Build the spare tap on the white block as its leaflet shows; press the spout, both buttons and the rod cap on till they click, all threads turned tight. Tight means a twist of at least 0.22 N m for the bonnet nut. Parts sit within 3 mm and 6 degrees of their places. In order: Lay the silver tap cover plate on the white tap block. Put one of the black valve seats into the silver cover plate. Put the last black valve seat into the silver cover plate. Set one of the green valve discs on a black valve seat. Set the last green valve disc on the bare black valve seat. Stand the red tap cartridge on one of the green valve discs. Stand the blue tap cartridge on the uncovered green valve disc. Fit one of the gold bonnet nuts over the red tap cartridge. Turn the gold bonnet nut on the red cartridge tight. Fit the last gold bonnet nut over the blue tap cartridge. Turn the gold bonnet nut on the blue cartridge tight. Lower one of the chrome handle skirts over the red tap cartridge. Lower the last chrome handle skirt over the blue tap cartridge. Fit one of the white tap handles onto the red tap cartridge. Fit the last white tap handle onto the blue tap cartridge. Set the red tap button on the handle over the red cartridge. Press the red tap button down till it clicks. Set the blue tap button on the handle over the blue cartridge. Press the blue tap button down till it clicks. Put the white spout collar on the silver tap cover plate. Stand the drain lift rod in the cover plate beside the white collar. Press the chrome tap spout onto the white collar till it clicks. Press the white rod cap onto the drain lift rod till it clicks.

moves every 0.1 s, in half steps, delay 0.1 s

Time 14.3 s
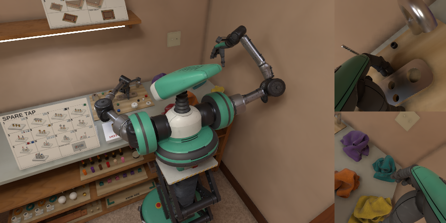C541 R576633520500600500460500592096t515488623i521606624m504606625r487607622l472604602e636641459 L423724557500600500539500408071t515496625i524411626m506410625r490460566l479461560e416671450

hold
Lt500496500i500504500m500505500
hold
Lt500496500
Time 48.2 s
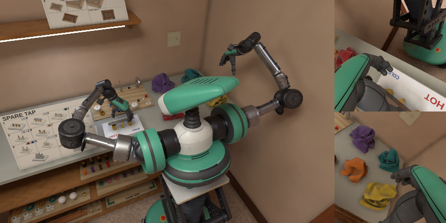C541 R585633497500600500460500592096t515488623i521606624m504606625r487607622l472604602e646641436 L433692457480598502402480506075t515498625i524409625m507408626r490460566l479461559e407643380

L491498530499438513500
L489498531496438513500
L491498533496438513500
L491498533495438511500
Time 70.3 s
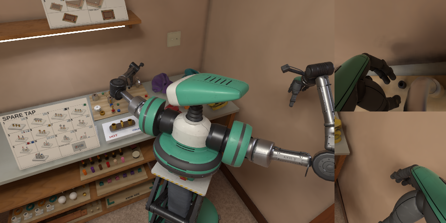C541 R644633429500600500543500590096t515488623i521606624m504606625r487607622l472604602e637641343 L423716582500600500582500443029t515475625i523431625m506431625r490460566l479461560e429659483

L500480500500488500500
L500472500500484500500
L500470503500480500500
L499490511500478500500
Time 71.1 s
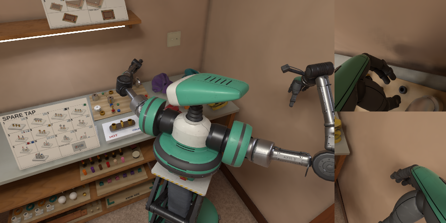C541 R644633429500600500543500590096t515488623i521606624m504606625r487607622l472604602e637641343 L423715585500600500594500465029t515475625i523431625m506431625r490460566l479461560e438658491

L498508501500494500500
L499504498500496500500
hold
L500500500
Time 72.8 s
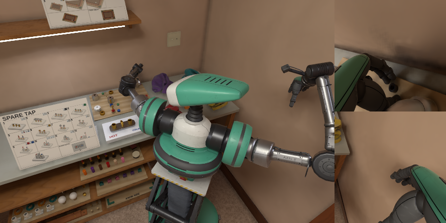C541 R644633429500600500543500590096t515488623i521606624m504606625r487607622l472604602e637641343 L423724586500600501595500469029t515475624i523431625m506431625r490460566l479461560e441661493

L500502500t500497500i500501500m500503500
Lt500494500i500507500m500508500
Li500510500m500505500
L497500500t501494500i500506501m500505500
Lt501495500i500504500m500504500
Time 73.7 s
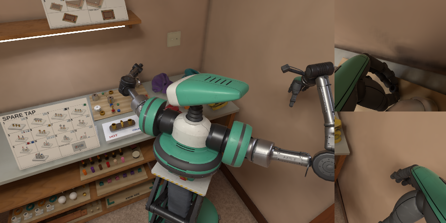C541 R644633429500600500543500590096t515488623i521606624m504606625r487607622l472604602e637641343 L422724586500600500595500469013t515468625i524441625m506439625r490460565l479461559e441661493

L500494500m500506498r500500497
L500484500r500500497l501499498
L500474500l501499498
L500464500r500500497l501499498
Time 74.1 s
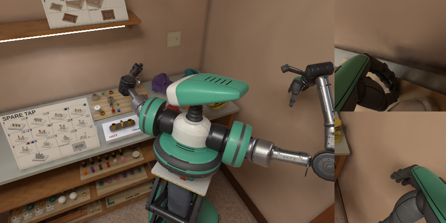C541 R644633429500600500543500590096t515488623i521606624m504606625r487607622l472604602e637641343 L422722586500600500595500469010t515466624i524442625m506440625r490460562l479460556e440660492

L500456500r500500497l500500498
L502446499
L502438499r500499497l500500498
L500428497
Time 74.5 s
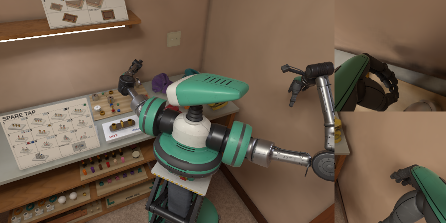C541 R644633429500600500543500590096t515488623i521606624m504606625r487607622l472604602e637641343 L423713586500600501595500469010t515466624i524442625m506440625r491460559l479460554e439657492

L502422493
Re501500502 L508420481r499499499l500499498e485470484
L513430467
L517454456
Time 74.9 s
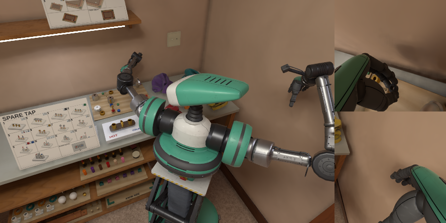C541 R644633429500600500543500590096t515488623i521606624m504606625r487607622l472604602e637641344 L424697583499600501595501469010t515466624i524442625m506440625r490459557l479459552e436652488

L517480454r500498499
L513496462
L510500474
L506500488
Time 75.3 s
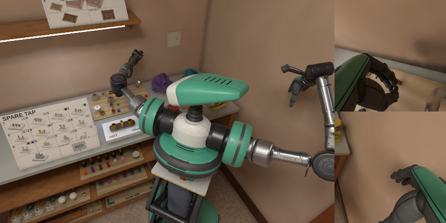C541 R644633429500600500543500590096t515488623i521606624m504606625r487607622l472604602e637641344 L426693575499600501595501469010t515466624i524442625m506440625r490457556l478458551e430653483

hold
L500502500499502498500
hold
hold
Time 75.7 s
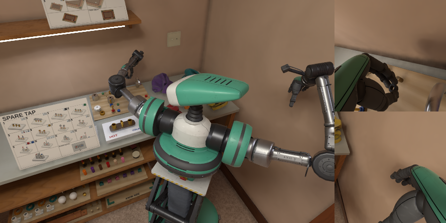C541 R644633429500600500543500590096t515488623i521606624m504606625r487607622l472604602e637641344 L427693574500600500595500468009t515466624i524443625m506440625r490457556l478458551e429653483

B499499501
L500498500 B495495510
B488487526
B479477544
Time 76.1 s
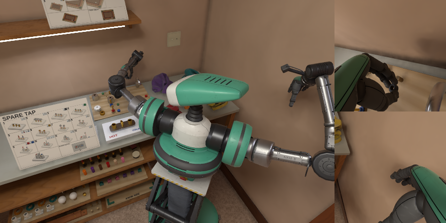C541 R643633430500600500541500591096t515488623i521606624m504606625r487607622l472604602e640641344 L424694572500600500595500469009t515466624i524443625m506440625r490457556l478458551e428653477

B473469557
L502490489 B469465564
B470465564
B473469558
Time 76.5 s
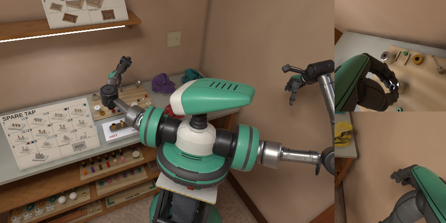C541 R643633432500600500529500596096t515488623i521606624m504606625r487607622l472604602e650641347 L407693542500600500599500483010t515466624i524442625m506440625r490457556l478458551e423653453

B480476545
B488486527
Lt502491498
hold
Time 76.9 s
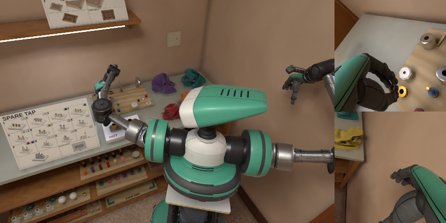C541 R644633435500600501516499599096t515488623i521606624m504606625r487607622l472604602e661641352 L394692513500600501600500496010t515466624i524442625m506441625r490457556l478458551e422653426

hold
hold
hold
hold
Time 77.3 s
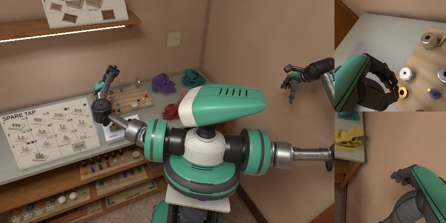C541 R643633436500600500516500599096t515488623i521606624m504606625r487607622l472604602e661641352 L393693514500600500600500496009t515466624i524442625m506442625r490457556l478458551e422653426

hold
hold
hold
hold
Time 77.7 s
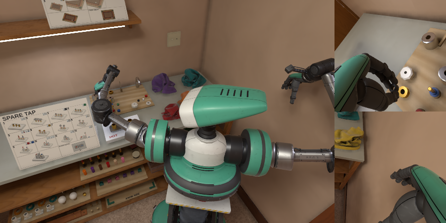C541 R643633436500600500516500599096t515488623i521606624m504606625r487607622l472604602e661641352 L394693513500600500600500496009t515466624i524442625m506442625r490457556l478458551e422653426

E499500
E484503
E455508
E422515
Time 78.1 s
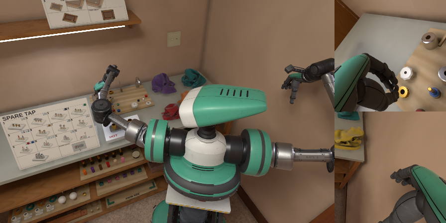C541 R643633436500600500516500599096t515488623i521606624m504606625r487607622l472604602e661641352 L394693513500600500600500496009t515466624i524442625m506442624r490457556l478458551e422653426

E396520
E389521
E403518
E435512
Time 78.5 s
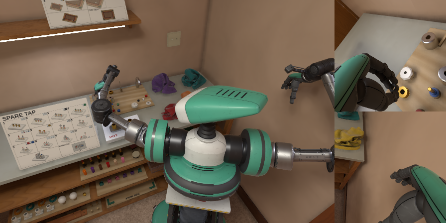C541 R643633436500600500516500599096t515488623i521606624m504606625r487607622l472604602e661641352 L394693513500600500600500496009t515466624i524442625m506442624r490457556l478458551e422653426

Lt502491497i499507498m500502499
hold
hold
hold
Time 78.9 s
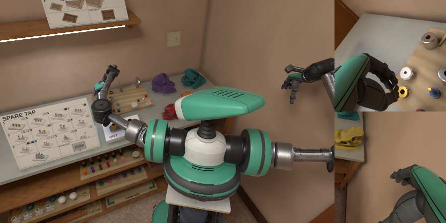C541 R643633436500600500516500599096t515488623i521606624m504606625r487607622l472604602e661641352 L394693513500600500600500496009t515466624i524442625m506442624r490457556l478458551e422653426

hold
hold
L500494500500502500500
L501488498
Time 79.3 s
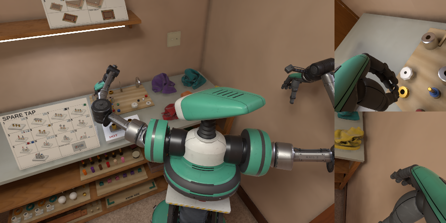C541 R643633436500600500516500599096t515488623i521606624m504606625r487607622l472604602e661641352 L394693513500600500600500496009t515466624i524442625m506441625r490457556l478458551e422653426

L506484487500506500500
L512486472500510500500
L520494453500514500500
L526504438500516500500
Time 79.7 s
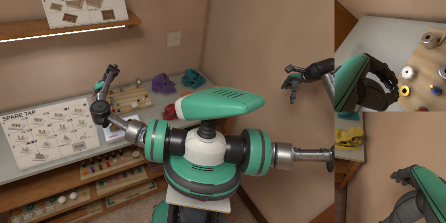C541 R643633436500600500516500599096t515488623i521606624m504606625r487607622l472604602e661641352 L395690510500600500600500491009t516466624i524442625m506441625r490457556l478458551e419656420

L534510422500520500500
L539512411498524499500
L545516402498526499500
L547520399499528497500e492578405
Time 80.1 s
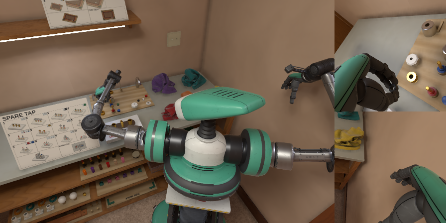C541 R643633436500600500516500599096t515488623i521606624m504606625r487607622l472604602e661641352 L402692494499600501597501476009t516466624i524443625m506441625r490457556l478458551e413668403

L546524398499528497500e503584403
L543526401498528499500
L539524411498524499500e517552408
L534524422498520499500e518526410
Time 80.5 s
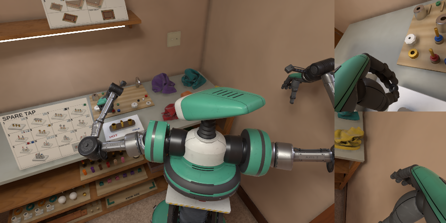C541 R643633436500600500516500599096t515488623i521606624m504606625r487607622l472604602e661641352 L411697474499600501591501458009t516466624i524443625m506441625r490457556l478458551e415683383

L529520437498516499500e517510422
L521518451498514499500e517508439
L512514472498510499500
L505514489498506499500
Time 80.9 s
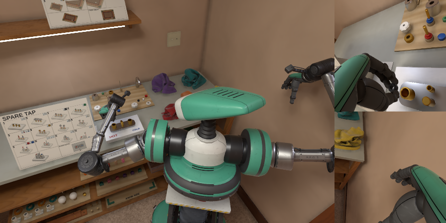C541 R643633436500600500516500599096t515488623i521606624m504606625r487607622l472604602e661641352 L416701463500600501586501449009t516466624i524443625m506441625r490457556l478458551e418685372

L501508498
hold
L500500500
L500500500
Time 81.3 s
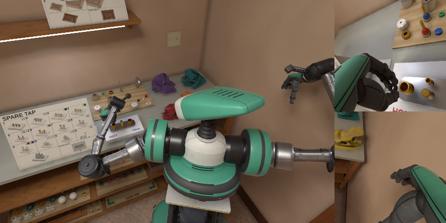C541 R643633436500600500516500599096t515488623i521606624m504606625r487607622l472604602e661641352 L417703461500600500585500447009t515466624i524443625m506441625r490457556l478458551e419686370

hold
L502504504504500501500
L503508509509500501500
L505518513512500501500
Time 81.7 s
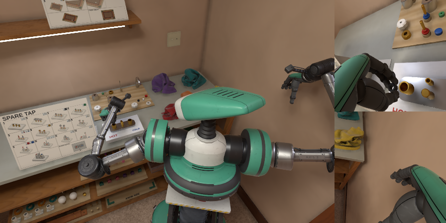C541 R643633436500600500516500599096t515488623i521606624m504606625r487607622l472604602e661641352 L417703462500600502585501447009t515466624i524443625m506441625r490457556l478458551e419686369

L505524513513500502500
L504528508
L502524504
L500516500
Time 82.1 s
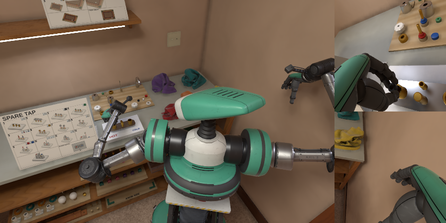C541 R643633436500600500516500599096t515488623i521606624m504606625r487607622l472604602e661641352 L418708464499600509585506447009t515466624i524443625m506441625r490457556l478458551e420687366

L500510500
L501506498500500500500
hold
hold
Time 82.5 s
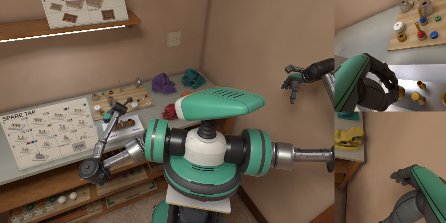C541 R643633436500600500516500599096t515488623i521606624m504606625r487607622l472604602e661641352 L418709464498600510585506447009t515466624i524443625m506441624r490457556l478458551e421687366

L498504499
L498502499
hold
hold
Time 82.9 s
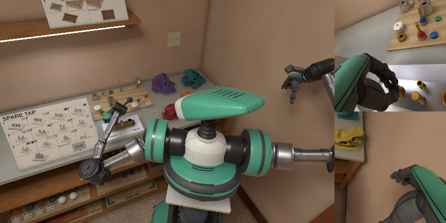C541 R643633436500600500516500599096t515488623i521606624m504606625r487607622l472604602e661641352 L418709464499600510585506447009t515466624i524443625m506441624r490457556l478458551e421687366

L500498500500500500500
hold
hold
hold
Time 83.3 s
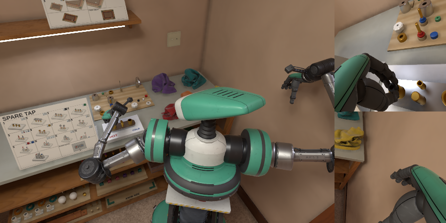C541 R643633436500600500516500599096t515488623i521606624m504606625r487607622l472604602e661641352 L418709464499600510585506447009t515466624i524443625m506441625r490457556l478458551e421686366

L500498500
hold
hold
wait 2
L500500500t501496499i499503499m500501500
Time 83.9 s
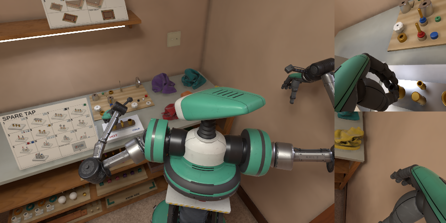C541 R643633436500600500516500599096t515488623i521606624m504606625r487607622l472604602e661641352 L418709464499600510585506447009t515466624i524443625m506441625r490457556l478458551e421686366

Lt500501500i500501500m500501500
Li500499500m500499500
Lt500501500i500498500m500498500
Lt500501500i500497500m500497500
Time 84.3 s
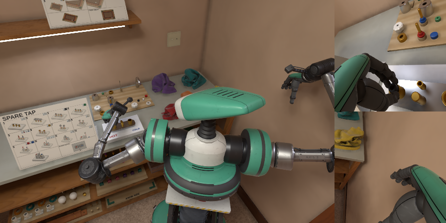C541 R643633436500600500516500599096t515488623i521606624m504606625r487607622l472604602e661641352 L418709464499600510585506447012t515468624i524442626m507440625r490457556l478458551e420686366

Lt500503500i500497500m500497500
Lt500507500i500491500m500493500r500502504l500500502
Ll500501503
Lm500495500r500502507l501502506
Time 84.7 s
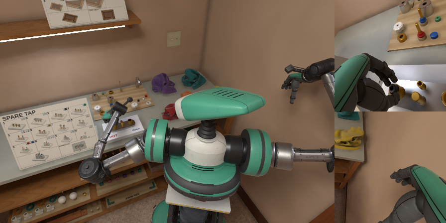C541 R643633436500600500516500599096t515488623i521606624m504606625r487607622l472604602e661641352 L418709464499600510585506447025t515473624i524434625m507434625r490458559l478459552e420686366

Lr500500504l500501503
Li499499500r500500504
Ll500500502
Lr500500502
Lr500500502
Ll500500502
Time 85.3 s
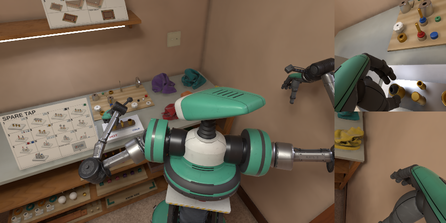C541 R643633436500600500516500599096t515488623i521606624m504606625r487607622l472604602e661641352 L418709464499600510585506447029t515475624i523431625m507432625r490459564l478460557e420686366

Lr500501501
Lr500501501
hold
L501496498l501501501
L498488499498500499500
L496478499496500499500
L487476501494500498500
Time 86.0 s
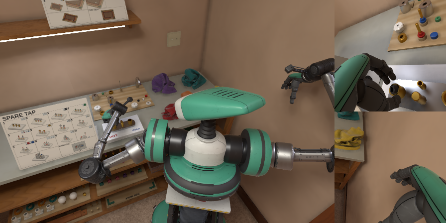C541 R643633436500600500516500599096t515488623i521606624m504606625r487607622l472604602e661641352 L418707464499600509585506447029t515475624i523431625m507432625r490460566l479461560e420686367

L478482504491500499500
L473494504491500499500
L476504503491500499500
L483510500493498500500
